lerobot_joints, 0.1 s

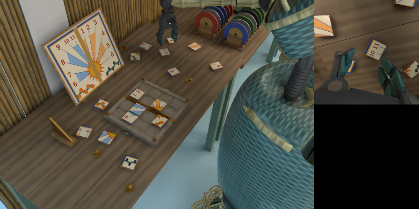R joints 96 49 75 84 -84 -80 -126, 847 -357 70, 0 1 -100, 35 94 0, 72. Torso joints 650. Base. Camera -109 682 1095, 47 -48 -74, -71 -71 0
{"j1.pos": 96.4, "j2.pos": 49.3, "j3.pos": 74.9, "j4.pos": 84.3, "j5.pos": -84.4, "j6.pos": -80.3, "j7.pos": -125.6, "grip.pos": 64, "t1.pos": 650.5, "forward.pos": 0.0, "left.pos": 0.0, "turn_left.pos": 0.0}

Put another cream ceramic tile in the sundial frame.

{"j1.pos": 96.3, "j2.pos": 49.7, "j3.pos": 74.2, "j4.pos": 79.1, "j5.pos": -83.9, "j6.pos": -79.9, "j7.pos": -127.2, "grip.pos": 64, "t1.pos": 647.2, "forward.pos": 0.0, "left.pos": 0.0, "turn_left.pos": 0.0}
